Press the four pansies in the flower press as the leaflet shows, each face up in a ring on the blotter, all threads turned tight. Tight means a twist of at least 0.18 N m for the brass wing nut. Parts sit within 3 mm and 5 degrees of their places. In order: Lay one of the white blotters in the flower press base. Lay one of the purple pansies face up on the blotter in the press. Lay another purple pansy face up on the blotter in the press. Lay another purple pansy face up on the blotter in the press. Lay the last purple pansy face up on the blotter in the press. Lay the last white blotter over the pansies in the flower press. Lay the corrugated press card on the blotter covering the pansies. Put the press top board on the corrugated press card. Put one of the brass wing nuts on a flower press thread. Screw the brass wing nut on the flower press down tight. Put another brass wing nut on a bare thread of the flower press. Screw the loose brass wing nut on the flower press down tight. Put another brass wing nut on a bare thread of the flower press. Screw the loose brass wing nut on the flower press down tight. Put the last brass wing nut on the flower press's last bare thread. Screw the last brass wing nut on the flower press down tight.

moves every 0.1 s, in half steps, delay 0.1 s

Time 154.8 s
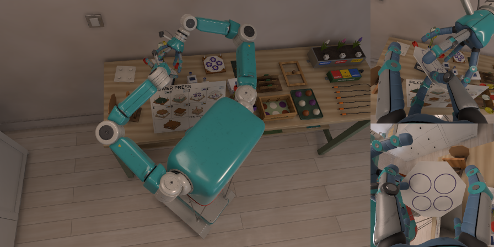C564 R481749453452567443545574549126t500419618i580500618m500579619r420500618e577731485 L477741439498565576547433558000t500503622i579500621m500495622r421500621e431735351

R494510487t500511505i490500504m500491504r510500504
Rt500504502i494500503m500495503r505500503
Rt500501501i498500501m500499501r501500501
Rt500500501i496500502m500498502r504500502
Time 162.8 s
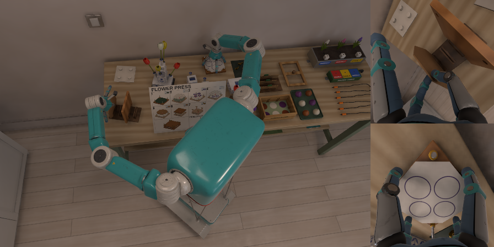C564 R556842535502600501598498518126t500422620i577500621m500579620r422500620e596754485 L400813430505587550599500490000t500506624i596500608m500492624r404500608e420768335

Lt500477481i496500503m500533470r505500504
Rt500499500 Lt500472473i495500504m500538458r505500504
Lt500473475i495500504m500537460r505500504
Li495500504m500538460r505500504
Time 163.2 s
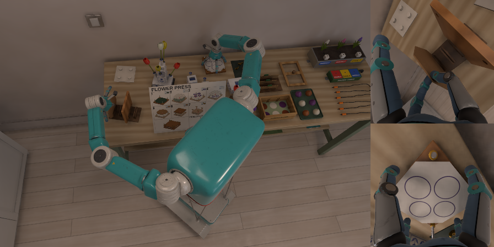C564 R556842535502600501598498518126t500420619i580500619m500580619r420500619e596754485 L400813430505587550599500490000t500504622i593500611m500494622r407500611e420768335

Li495500504r505500504
Li494500504r506500504
Li494500504r506500504
Li494500504r506500504
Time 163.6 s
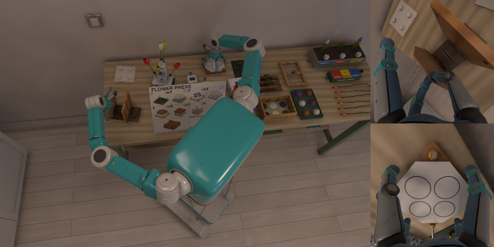C564 R556842535502600501598498518126t500420619i580500619m500580619r420500619e596754485 L400813430505587550599500490000t500504622i587500616m500494622r413500616e420768335

Li494500503r506500503
R503482499t500498498i503500498m500502498r497500498 L501482498
R503452499 L501456498
R491424492499498502500i502500499m500502499 L503430499i496500502r504500502
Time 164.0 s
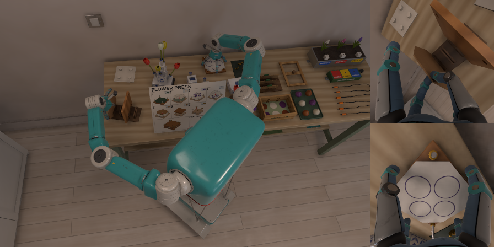C564 R556839535502600501598498518126t500419618i581500618m500581618r419500618e598752485 L399811430505587550599500490000t500504622i579500620m500494622r421500620e420766335

R476406481495494504500 L505416499501498498500
R459400468490490508500e510454492 L513406498504490493500
R441402455486486512500 L527396498506476487500
R430404449484482516500 L539388498510464480500
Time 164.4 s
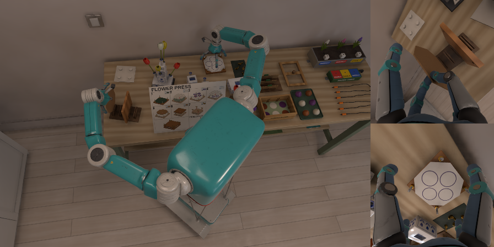C564 R551822531499600498598502522126t500418617i583500617m500583617r417500617e600744484 L401795431505586551600498493000t500504622i576500622m500494622r424500622e419759334

R430404449484482516500 L548386498513456475500
R431404447484482516500 L555390498513454471500
R430404446482482517500 L563394496514452469500e495468485
R429404448484482519500 L572402497515452467500e497472489
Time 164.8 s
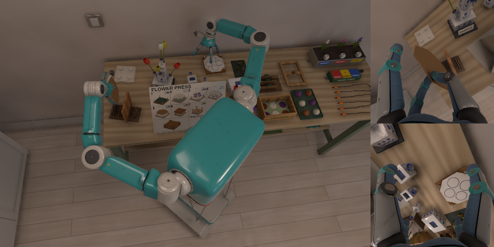C564 R535801520488598485593516534126t500418617i583500617m500583617r417500617e598739483 L411771431503580560595480522000t500504622i576500622m500494622r424500622e416750330

R429404448486482520500 L583408498515454467500e501472498
R429406448486482520500 L590416498514456464500e504472505
R430406449485482521500 L597422498515458463500e507472509
R429406448485482521500 L595426501514462464500e511468516
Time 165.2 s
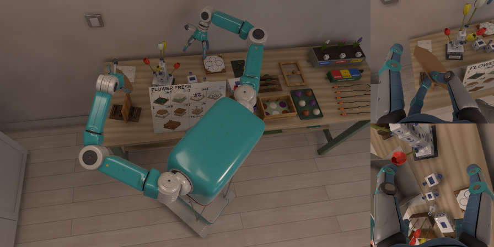C564 R519781508478593472584533544126t500418617i583500617m500583617r417500617e592735484 L428751430500572569574454548000t500504622i576500622m500494622r424500622e416744329

R430406446488484521500 L592426506512468468500
R429404448487484522500 L576434513509476477500
R430404449488484523500 L550448521504488489500
R429406448488486523500 L527466521503496495500
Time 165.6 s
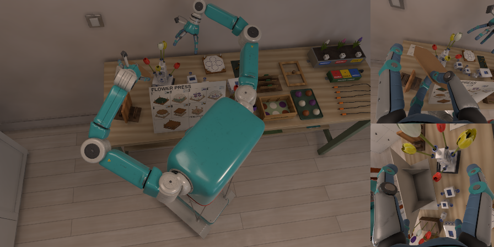C564 R503760496468585459571551550126t500418617i583500617m500583617r417500617e582732485 L447736432498566575549435558000t500504622i576500622m500494622r424500622e420735335

R429406448488486523500e444476492
R430406446490486524500
R430406446490486524500
R439418454492488521500
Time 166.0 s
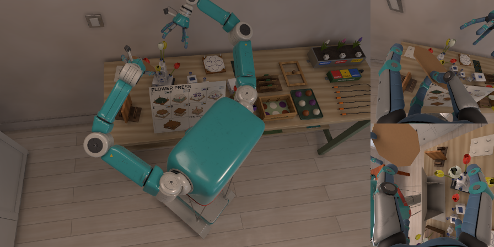C564 R485737483458573447552568552126t500418617i583500617m500583617r417500617e565726482 L450732435498565576546433558000t500504622i576500622m500494622r424500622e423733338

R453436465495492516500
R471458478497496510500
R488480488
hold
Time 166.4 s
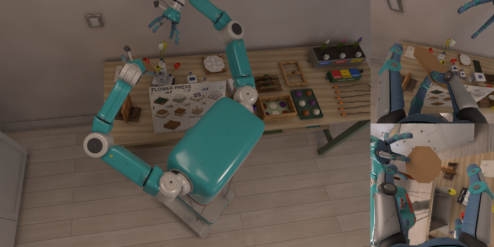C564 R476725476454567442543574552126t500418617i583500617m500583617r417500617e558724480 L450732435498565576546433558000t500504622i576500622m500494622r424500622e423733338

L503496499
hold
hold
R484506476
R464516451
